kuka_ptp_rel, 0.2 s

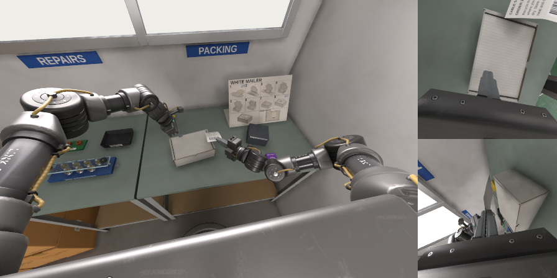R joints 51 45 -111 112 45 -23 -33, 537 -137 153, 80 57 -20, -24 0 -97, 0. L joints 87 11 -111 66 -50 14 68, 628 57 130, 5 -34 -94, -99 -14 0, 0. Torso joints 805. Base. Head -10 52. Camera 124 -14 714, 60 -11 -79, -18 -98 0

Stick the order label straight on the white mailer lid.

R: PTP_REL {A1 1.87, A2 -5.28, A3 -0.17, A4 -3.01, A5 -3.12, A6 -0.27, A7 1.90}
R: GRIP(0.1)
L: PTP_REL {A1 0.00, A2 -0.03, A3 -0.04, A4 -0.19, A5 0.00, A6 0.14, A7 -0.10}
